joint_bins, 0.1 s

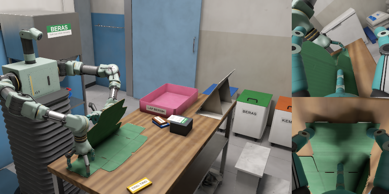R joints 93 21 -115 57 -98 84 36, 626 -202 866, 0 1 -100, -89 46 1, 117, tips 0 -66 146, 58 34 146, -57 33 147. L joints 91 25 -129 90 41 49 102, 511 -63 987, 4 -100 -4, -100 -4 -6, 142, tips 0 82 147, 71 -41 147, -71 -41 147. Torso joints 357. Base. Camera 1438 -922 1664, -49 79 -38, 85 53 1

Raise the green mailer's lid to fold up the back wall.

127 128 128 128 128 127 128 182 128 128 128 128 128 128 128 128 128 127 124 127 116 121 133 151 255 128 128 128 128 128 128 128 128 128 130 128 128 128
